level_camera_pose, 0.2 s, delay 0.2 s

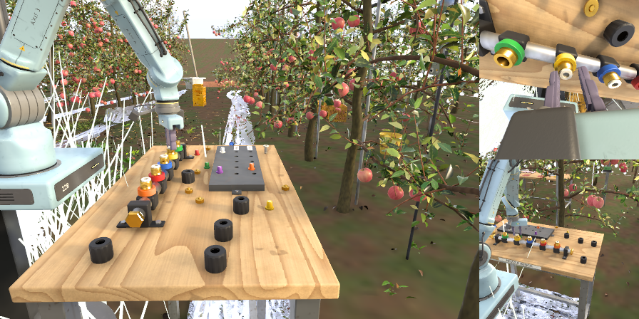R -203 218 854, 0 100 0, 47 0 -89, 27. Camera 1155, 0 30 95, 100 0 0
R449554463500600500547500411027

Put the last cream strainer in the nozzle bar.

R451552465500600500547500412030
